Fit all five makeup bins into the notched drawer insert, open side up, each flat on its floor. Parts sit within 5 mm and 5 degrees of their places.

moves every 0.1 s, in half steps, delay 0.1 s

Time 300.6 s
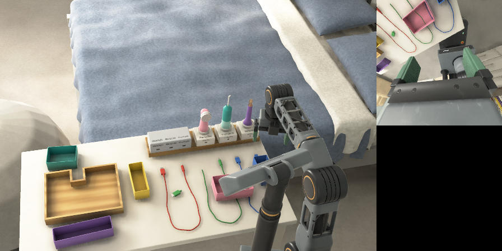C544 R586797542500600500599500488094e606756461

hold
R500496500
R500486500e500486500
R500472500e500470500
R500458500e500458500
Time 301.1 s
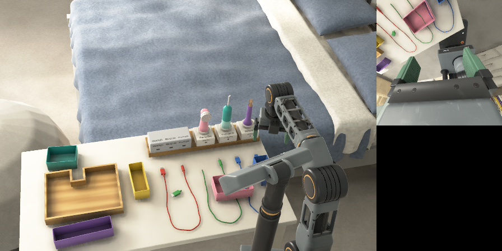C544 R586795542500600500599500488094e606755461

R500450500e500456500
R500446500e500456500
R500452500e500458500
R500456500e500458500
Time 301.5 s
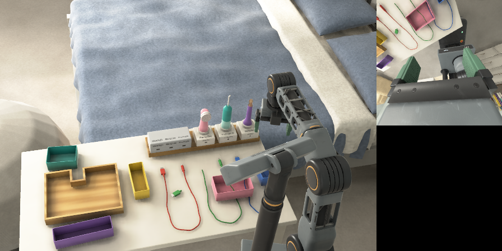C544 R586784542500600500599500488094e606746461

R500460500e500458500
R500460500e500458500
R500460500e500458500
R500458500e500458500
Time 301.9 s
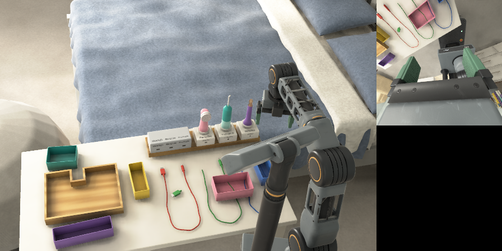C544 R586775542500600500599500488094e606735461

R502458500e500458500
R502458500e500458500
R500462500e500458500
R500470500e500456498
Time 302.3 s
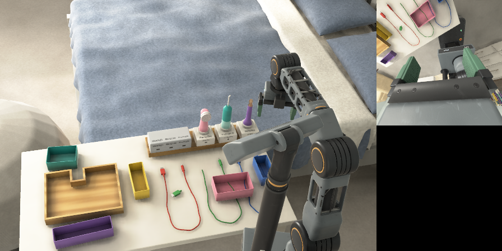C544 R586767542500600500599500488094e606729461

R500484500
hold
hold
hold
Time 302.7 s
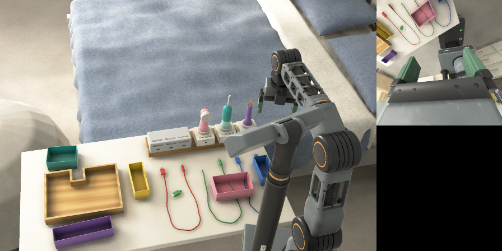C544 R586764542500600500599500488094e606723461

hold
R500500500
B500500503
B498500509
B497500519
B496500528
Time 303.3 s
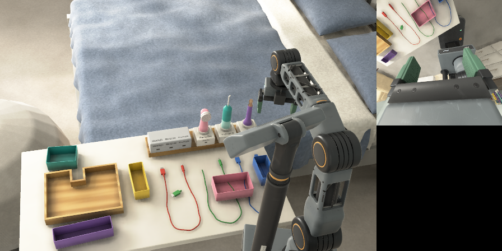C544 R585764541500600500599500489094e606723461

B494500537
R498500500 B493500545
B492500552
B491499559
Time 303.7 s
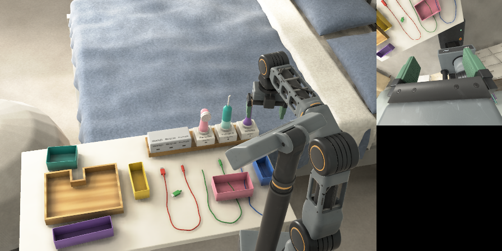C544 R574764536500600500600500499094e604723458

B489499565
R500498498 B488499570
B488499573
B488499579
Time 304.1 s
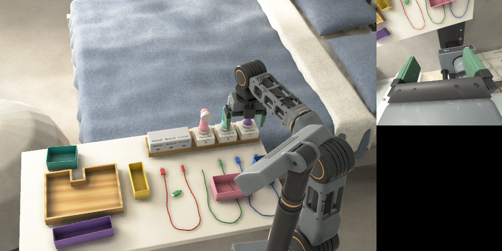C544 R556764524500600500598500517094e600723453

B487499583
B486499584
B486499585
R500500500 B487499584
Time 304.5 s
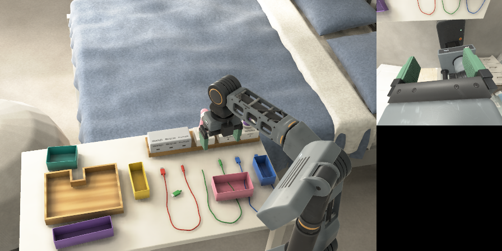C544 R535764501500600500590500543094e596723443

B487499583
R500500500 B487499582
B487499580
B488499576
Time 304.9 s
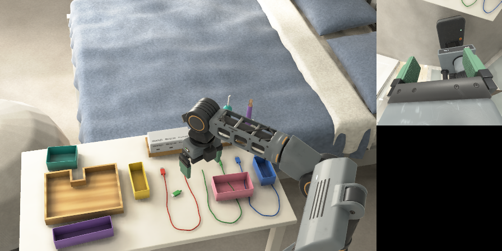C544 R523764479500600500579500561094e594723437

B489499571
B489499565
B490499559
B492499552
